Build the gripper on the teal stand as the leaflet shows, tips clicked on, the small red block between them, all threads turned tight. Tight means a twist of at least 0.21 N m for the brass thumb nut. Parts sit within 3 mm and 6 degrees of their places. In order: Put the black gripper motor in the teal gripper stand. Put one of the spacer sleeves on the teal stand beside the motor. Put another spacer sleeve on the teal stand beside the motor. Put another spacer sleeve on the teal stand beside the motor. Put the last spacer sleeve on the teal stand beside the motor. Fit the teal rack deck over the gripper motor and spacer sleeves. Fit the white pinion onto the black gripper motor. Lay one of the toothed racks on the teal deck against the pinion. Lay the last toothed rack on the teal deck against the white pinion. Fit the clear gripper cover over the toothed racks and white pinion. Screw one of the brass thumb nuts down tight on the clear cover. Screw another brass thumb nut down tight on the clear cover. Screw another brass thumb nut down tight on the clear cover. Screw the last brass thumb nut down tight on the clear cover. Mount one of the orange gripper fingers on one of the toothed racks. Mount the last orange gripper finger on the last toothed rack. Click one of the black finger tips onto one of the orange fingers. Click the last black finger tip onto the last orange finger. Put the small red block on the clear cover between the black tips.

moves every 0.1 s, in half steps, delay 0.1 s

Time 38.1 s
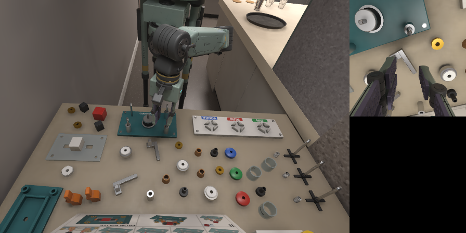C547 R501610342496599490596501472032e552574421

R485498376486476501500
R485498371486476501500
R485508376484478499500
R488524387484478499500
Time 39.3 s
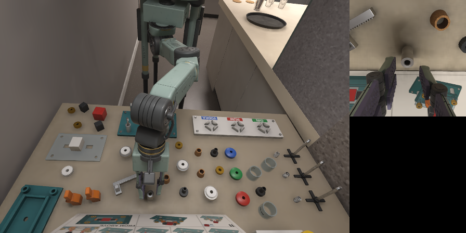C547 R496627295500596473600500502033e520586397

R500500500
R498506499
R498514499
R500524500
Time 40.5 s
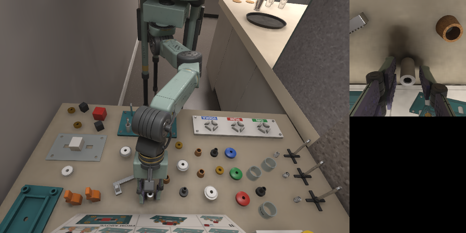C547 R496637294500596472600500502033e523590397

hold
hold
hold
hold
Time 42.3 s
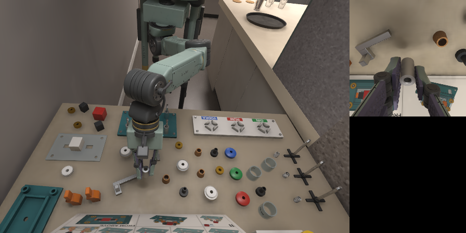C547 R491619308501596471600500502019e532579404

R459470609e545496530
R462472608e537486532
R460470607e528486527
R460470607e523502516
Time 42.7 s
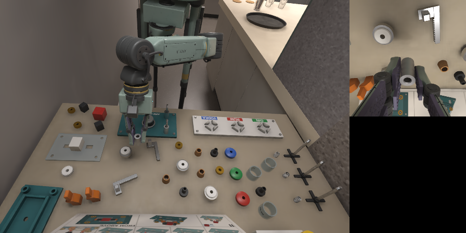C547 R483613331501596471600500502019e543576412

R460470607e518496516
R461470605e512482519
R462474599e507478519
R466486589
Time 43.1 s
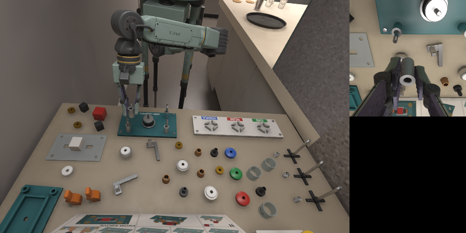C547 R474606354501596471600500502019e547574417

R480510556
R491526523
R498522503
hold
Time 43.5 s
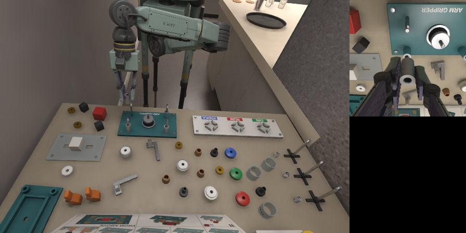C547 R470607366501596472600500502019e549572419

hold
R500500500
R499502502
R499500513
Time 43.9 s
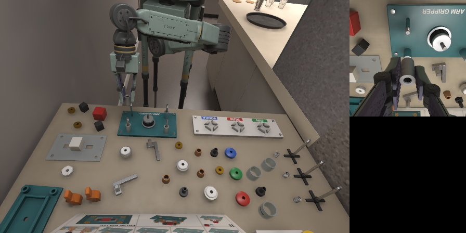C547 R469608366500596472600500502019e549573419

R500502531
R500510542
R500522542
R499528525
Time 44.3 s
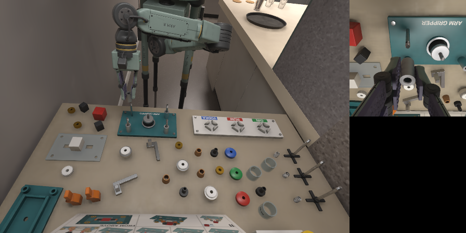C547 R469609373500596472600500502019e551572421

R499530509
R499526502
R500522500
R502528501
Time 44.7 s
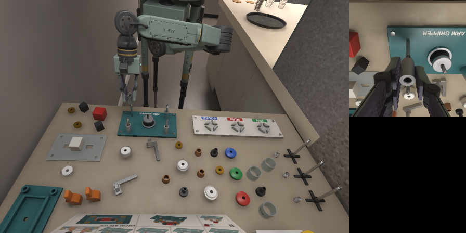C547 R469615375500596472600500502019e552574422

R500538500
R500548500
R500552500
R500552500
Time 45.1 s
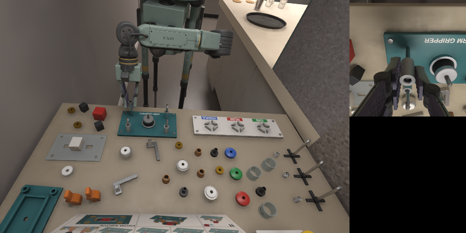C547 R469624375501596472600500502019e554577421

R500548500
R500536500
R500522500
R500508500
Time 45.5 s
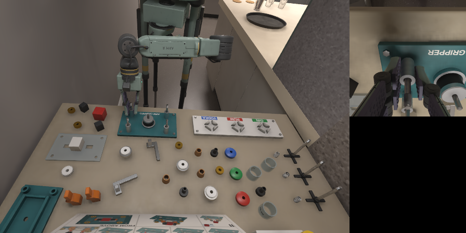C547 R469633375501596472600500502019e555581420

R500502500
hold
hold
R500502500500500500510
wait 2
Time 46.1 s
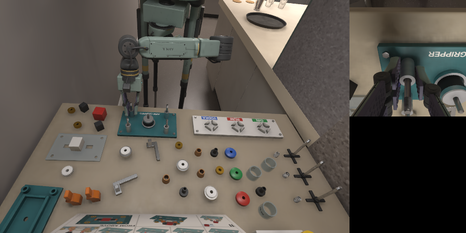C547 R469634375500596472600500502022e555582420

hold
R500488500
R500470500
R500442500e493482503
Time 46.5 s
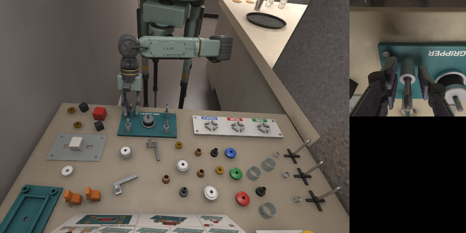C547 R469632375500596472600500502029e555581420

R500416500e490470505
R499416502510500499500e481466500
R501434503526500500500e473480486
R499464502535500500500
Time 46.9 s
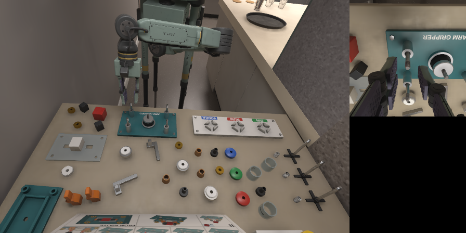C547 R469616376500597477600500502029e553576421

R499486502538500500500
R499498502529500499500
hold
hold
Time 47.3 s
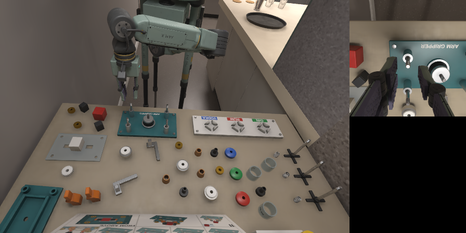C547 R469613376500600500600500502029e547576416

R502500501500500500500
hold
R500500500 B503500500
B513499501
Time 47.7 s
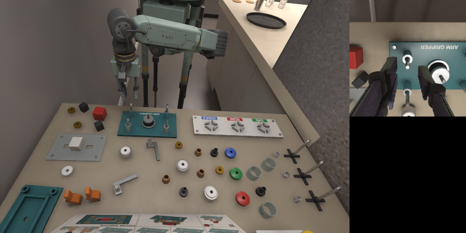C547 R469613376500600500600500502029e547576415

B528497502
B542496503
B552495503
B559495504
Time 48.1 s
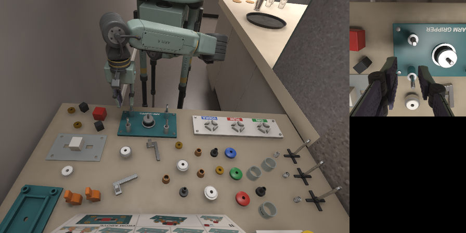C547 R466613363500600500600500503029e544576406

B561495504
B559495504
B555495504
B546496503
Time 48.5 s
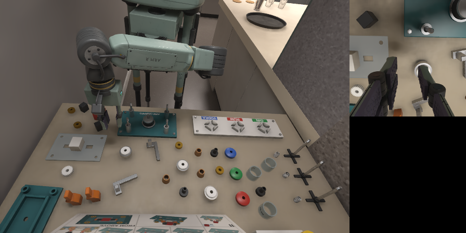C547 R461613338500600500600500504029e538576382

B533497502
B520499501
hold
hold
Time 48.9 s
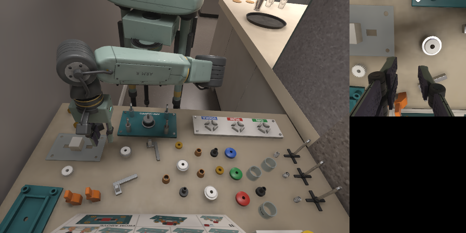C547 R458613325500600500600500504029e535576367

hold
hold
hold
hold
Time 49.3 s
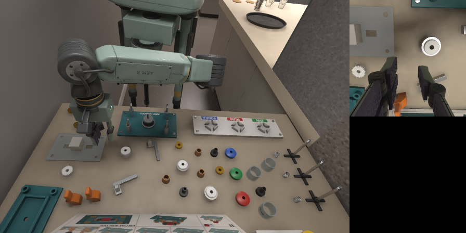C547 R458613326500600500600500504029e535576367

hold
R498482499
R493464493500500500508
R474458470500502500500
R454466446500504500518
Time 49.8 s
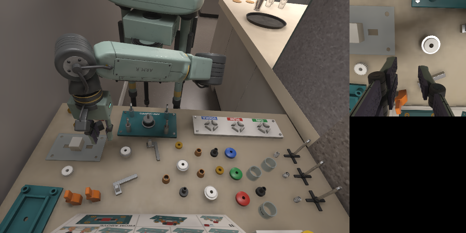C547 R458609325500600500600500505031e534574367

R435492427500504500500
R425516416500504500518
R423530412498504499500
R421532411497504501517
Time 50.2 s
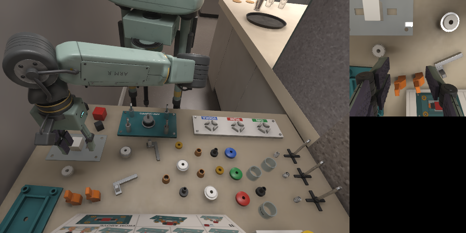C547 R445606311500600501600500502053e518572357

R417534409497504501500
R422534410497504501517
R423536412497506501500
R428544418497506501510
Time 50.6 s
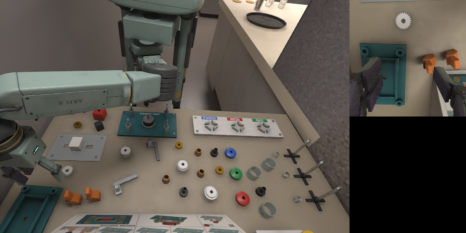C547 R429613292500600501600500499074e495577348

R445562438
R462576458
R481568477
R494550491
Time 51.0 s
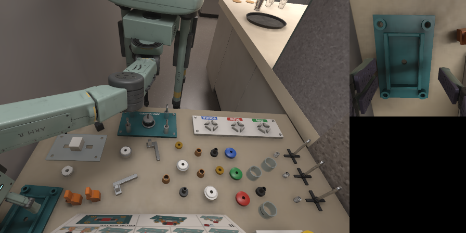C547 R417625279500600502600500496084e475584344

R501526498
hold
hold
hold
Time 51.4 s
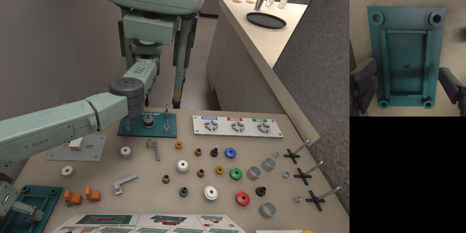C547 R416632278500600500600500496084e476587343

R497514498
R497526498
R497534498500502500500
R498530499
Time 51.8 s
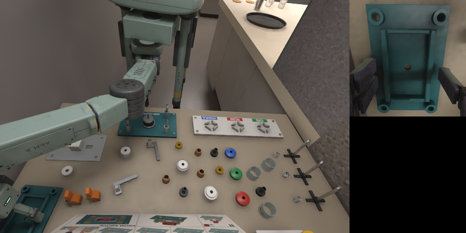C547 R415635277500600500600500496084e476589343

R500518500
R500506500
hold
R500500500500500500479
hold
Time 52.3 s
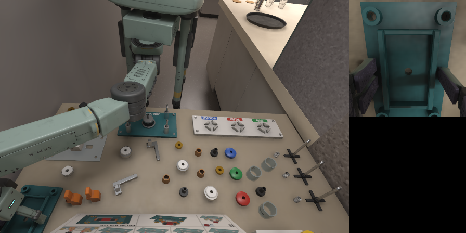C547 R415639277500600500600500495084e477591342

hold
hold
hold
hold
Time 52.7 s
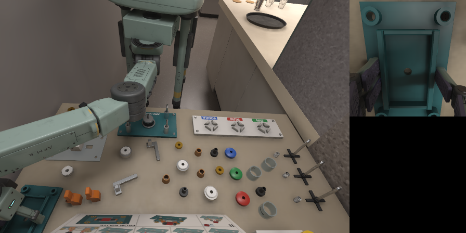C547 R415639277500600500600500495073e477591342

hold
hold
R500482500
R502460504500502500500
R512430522499512502500
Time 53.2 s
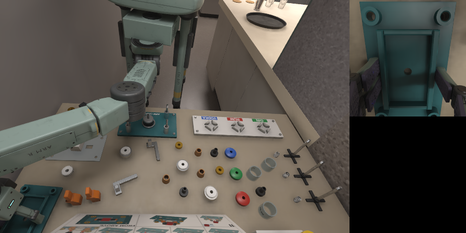C547 R415637277500600500600500495072e477590342

R525414544499526502500
R542422568500542500500
R555444590501556498500
R562458602501562498500e611486522
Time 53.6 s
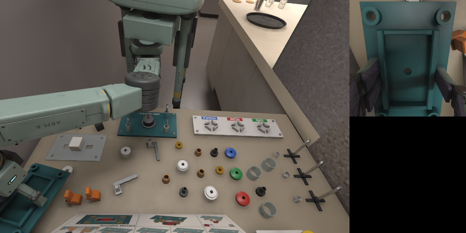C547 R422622288500600499596500472072e486582345

R564460603503562499500e602492525
R562462602503562499500e592492531
R563460604503564499500
R564460605503566499500
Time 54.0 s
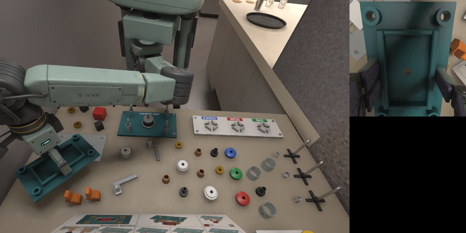C547 R435614309500600499574499432072e509579350

R563460604503564499500e578484546
R561462603503564499500e573478552
R562462602501562498500e567486551
R560466598501560498500e564484556
